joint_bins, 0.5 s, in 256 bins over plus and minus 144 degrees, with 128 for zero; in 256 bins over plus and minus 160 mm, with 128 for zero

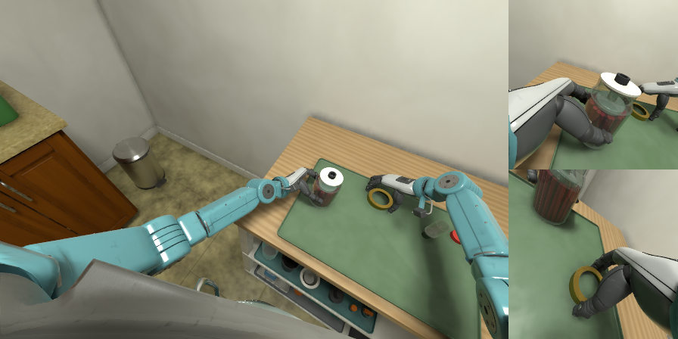R joints 38 24 -17 49 60 -57 -55, 563 -307 19, 0 0 -100, 76 65 0, 78, tips 15 0 125, 23 94 126, 6 93 125. L joints 29 2 -43 59 61 -17 25, 518 -96 61, 1 -87 -50, -100 -1 0, 72, tips 15 -5 125, 21 -94 128, 4 -90 126. Torso joints 412. Base. Camera 109 19 641, 59 15 -79, 25 -97 0

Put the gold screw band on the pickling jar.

128 128 128 128 128 128 128 151 128 136 128 128 124 128 128 123 127 128 128 128 128 128 128 128 151 128 128 128 128 128 128 128 128 128 128 128 128 128
